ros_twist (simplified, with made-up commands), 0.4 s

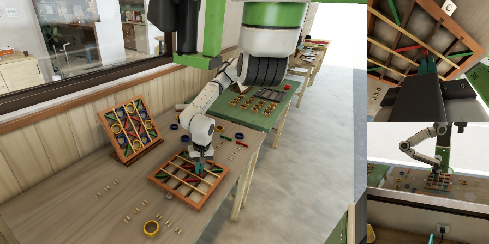R 492 11 36, 2 -2 -100, -70 -71 0, 6. Base. Camera 174 571 650, 51 -70 -51, -80 -60 2

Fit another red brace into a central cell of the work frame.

twist: {linear: {x: 0.003, y: -0.003, z: -0.023}, angular: {x: 0.03, y: 0.04, z: 0.00}}
gripper: {position: 0.000}
cmd_vel: {linear: {x: 0.000, y: 0.000}, angular: {z: 0.000}}
